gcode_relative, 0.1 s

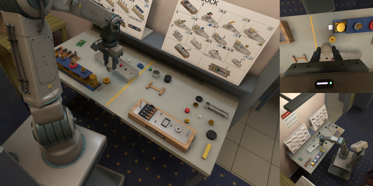R 462 -6 144, 0 0 -100, 24 97 0, 39. Base. Camera -171 -319 745, 65 15 -75, 34 -93 11

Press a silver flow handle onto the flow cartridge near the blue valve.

G91 G1 X-4.8 Y25.8 Z-0.3 A0.0 B0.0 C0.0 S28.7
